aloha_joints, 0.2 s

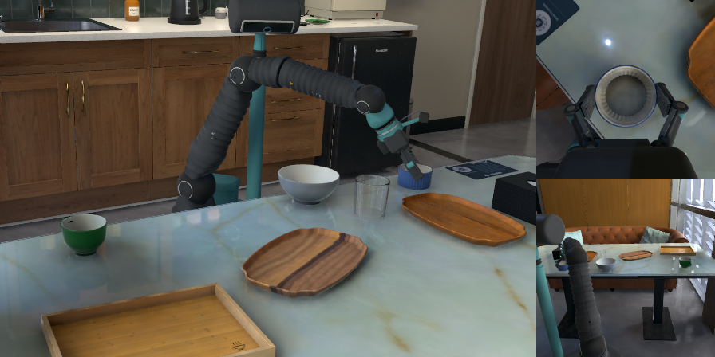R joints -70 20 79 21 49 144, 234 672 36, -7 61 -79, 99 11 0, 87. Torso joints 140. Camera 2038 655 591, -93 -20 -32, -22 97 5
[-1.227, 0.342, 1.379, 0.368, 0.848, 2.521, 0.91, 0.140]

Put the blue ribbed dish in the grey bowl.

[-1.226, 0.338, 1.342, 0.357, 0.885, 2.538, 0.75, 0.140]
